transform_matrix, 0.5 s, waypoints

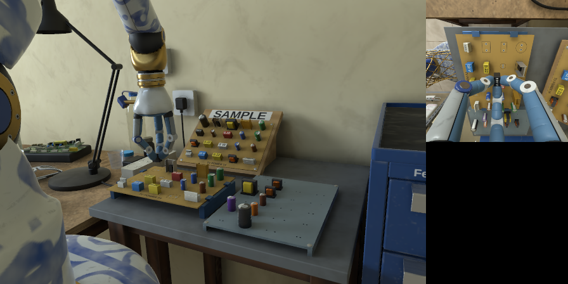R 530 213 82, 0 0 -100, 87 -48 0, 7, tips 0 -13 147, 11 7 147, -8 5 146. Base. Camera -13 -245 277, 84 49 -24, 49 -87 -5
matrix: 0.485 0.875 0.002 0.530 0.875 -0.485 -0.004 0.213 -0.002 0.004 -1.000 0.082; gripper: 0.007; thumb: 0.000 -0.013 0.147; index: 0.011 0.007 0.147; middle: -0.008 0.005 0.146
base: 0.000 0.000 0.000

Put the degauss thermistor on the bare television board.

matrix: 0.491 0.871 0.009 0.545 0.871 -0.491 0.008 0.264 0.011 0.004 -1.000 0.050; gripper: 0.000; thumb: 0.000 -0.003 0.142; index: 0.000 -0.004 0.140; middle: 0.000 0.000 0.141
